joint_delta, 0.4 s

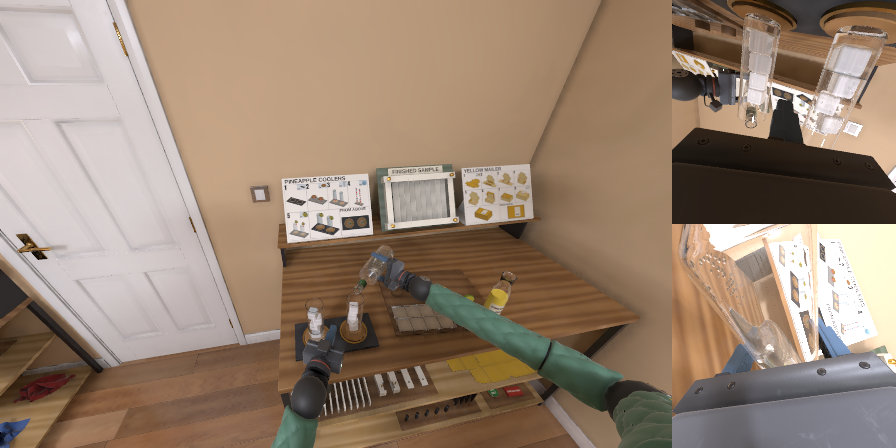R joints 14 54 -32 104 -16 4 -13, 805 -335 184, 83 55 -4, 12 -12 99, 75. L joints -11 3 -34 120 -13 -27 9, 589 -117 126, 87 -48 -14, 48 87 1, 0. Torso joints 859. Base. Camera 147 -28 802, 84 -19 -51, -22 -97 0

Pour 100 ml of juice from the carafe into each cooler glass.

R496498511505483500481481 L499499500500499500500501 B500500500
